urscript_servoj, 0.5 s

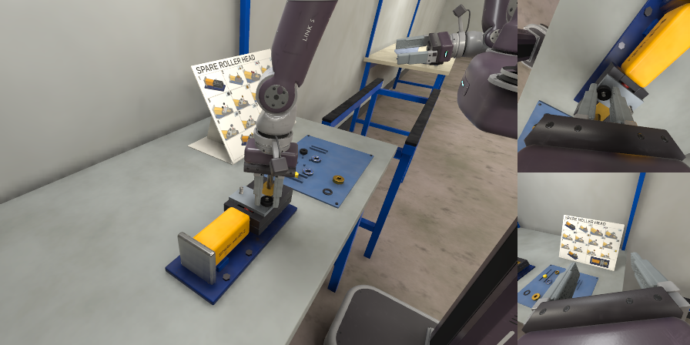R joints 60 14 60 133 -71 -86 138, 325 -223 317, 94 26 -22, 31 -92 25, 94. L joints 28 46 34 84 1 16 -91, 401 366 89, 0 0 -100, 89 46 0, 26. Torso joints 902. Base. Camera 174 766 448, 45 -71 -54, -82 -56 6
servoj([1.0397, 0.2498, 1.0536, 2.3225, -1.2382, -1.4996, 2.4110]) # right
rq_move(0) # right
servoj([0.4844, 0.7967, 0.5998, 1.4692, 0.0191, 0.2743, -1.5911]) # left
rq_move(184) # left
set_torso([0.902])
set_base([0.000, 0.000, 0.0000])

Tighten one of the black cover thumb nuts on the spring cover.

servoj([1.0388, 0.2498, 1.0536, 2.3225, -1.2374, -1.5000, 2.4111]) # right
servoj([0.4809, 0.7939, 0.6022, 1.4714, 0.0023, 0.2658, -1.5927]) # left
rq_move(153) # left
set_base([0.000, 0.000, 0.0001])
